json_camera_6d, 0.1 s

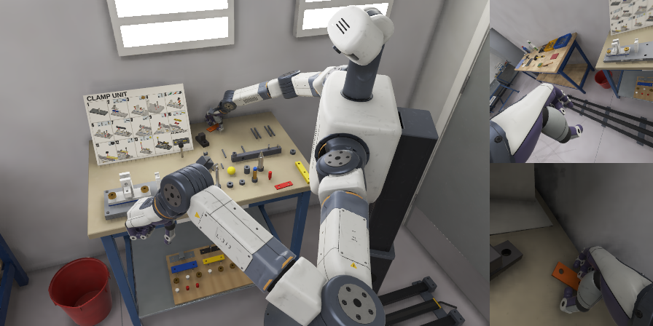R -154 -175 1819, -1 78 63, -72 -45 54, 27, tips 16 18 107, 17 75 107, 6 43 74, -10 40 66, -22 39 59. L -194 158 792, -2 77 63, 93 25 -28, 25, tips 15 -19 125, 15 -75 125, 7 -43 74, -10 -40 66, -22 -39 60. Base. Camera 1015, 2 -77 -63
{"right": {"position": [-0.154, -0.175, 1.819], "rotation": [-0.698, 0.443, -0.563, -0.716, -0.446, 0.537], "gripper": 0.027, "thumb": [0.016, 0.018, 0.107], "index": [0.017, 0.075, 0.107], "middle": [0.006, 0.043, 0.074], "ring": [-0.010, 0.040, 0.066], "little": [-0.022, 0.039, 0.059]}, "left": {"position": [-0.194, 0.158, 0.792], "rotation": [0.379, -0.580, 0.722, 0.925, 0.253, -0.282], "gripper": 0.025, "thumb": [0.015, -0.019, 0.125], "index": [0.015, -0.075, 0.125], "middle": [0.007, -0.043, 0.074], "ring": [-0.010, -0.040, 0.066], "little": [-0.022, -0.039, 0.060]}, "base": [0.000, 0.000, 0.000]}

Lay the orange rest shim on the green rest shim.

{"right": {"position": [-0.154, -0.174, 1.819], "rotation": [-0.697, 0.444, -0.563, -0.717, -0.445, 0.537], "gripper": 0.028, "thumb": [0.016, 0.018, 0.107], "index": [0.016, 0.076, 0.108], "middle": [0.006, 0.043, 0.074], "ring": [-0.010, 0.041, 0.065], "little": [-0.021, 0.039, 0.059]}, "left": {"position": [-0.194, 0.159, 0.792], "rotation": [0.379, -0.580, 0.721, 0.925, 0.253, -0.282], "gripper": 0.026, "thumb": [0.015, -0.019, 0.125], "index": [0.015, -0.075, 0.125], "middle": [0.007, -0.044, 0.074], "ring": [-0.010, -0.040, 0.066], "little": [-0.021, -0.039, 0.060]}, "base": [0.000, 0.000, -0.001]}
